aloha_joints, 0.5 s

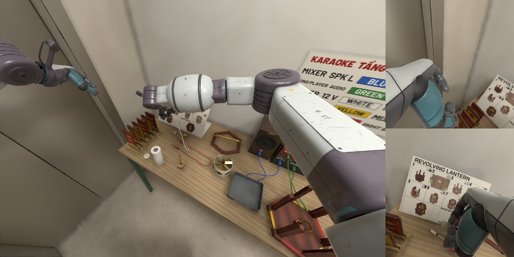R joints 96 9 -101 89 49 -88 126, 732 153 240, 14 18 -97, 80 -60 0, 0, tips 24 45 133, 27 69 136, 9 55 80. L joints 113 85 -97 120 61 -59 96, 645 424 460, 36 -43 -83, -76 -65 0, 15, tips 24 -33 133, 26 -83 135, 9 -55 93. Torso joints 560. Base. Head 0 45. Camera 120 -1 743, 71 0 -71, 0 -100 0
[1.966, 1.483, -1.688, 2.100, 1.071, -1.025, 1.668, 0.13, 0.024, -0.033, 0.133, 0.026, -0.083, 0.135, 0.009, -0.055, 0.093, 1.670, 0.160, -1.760, 1.549, 0.852, -1.533, 2.203, 0.00, 0.024, 0.045, 0.133, 0.027, 0.069, 0.136, 0.009, 0.055, 0.080, 0.560, 0.000, 0.000, 0.000, -0.001, 0.784]

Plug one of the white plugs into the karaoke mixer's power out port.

[1.966, 1.483, -1.688, 2.101, 1.069, -1.028, 1.670, 0.13, 0.024, -0.034, 0.133, 0.025, -0.084, 0.135, 0.009, -0.055, 0.093, 1.775, 0.272, -1.648, 1.682, 0.869, -1.544, 2.249, 0.00, 0.028, 0.059, 0.126, 0.030, 0.055, 0.127, 0.009, 0.055, 0.079, 0.560, 0.000, 0.000, 0.000, -0.002, 0.784]
